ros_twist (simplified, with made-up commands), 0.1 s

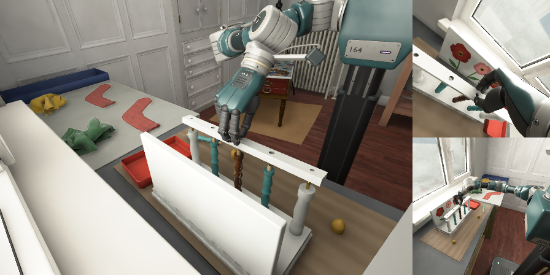R 619 -101 219, -1 -7 -100, 100 -4 0, 15, tips 16 30 124, 23 61 125, 6 60 125, -10 43 56, -22 41 51. Base. Camera 952 133 484, -59 -59 -55, -68 73 -5

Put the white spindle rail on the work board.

twist: {linear: {x: -0.007, y: 0.006, z: 0.051}, angular: {x: 0.00, y: 0.00, z: 0.00}}
gripper: {position: 0.001}
thumb: {thumb_x: 0.000, thumb_y: 0.000, thumb_z: 0.000}
index: {index_x: 0.000, index_y: 0.000, index_z: 0.000}
middle: {middle_x: 0.000, middle_y: 0.000, middle_z: 0.000}
ring: {ring_x: 0.000, ring_y: 0.000, ring_z: 0.000}
little: {little_x: 0.000, little_y: 0.000, little_z: 0.000}
cmd_vel: {linear: {x: 0.000, y: 0.000}, angular: {z: 0.00}}
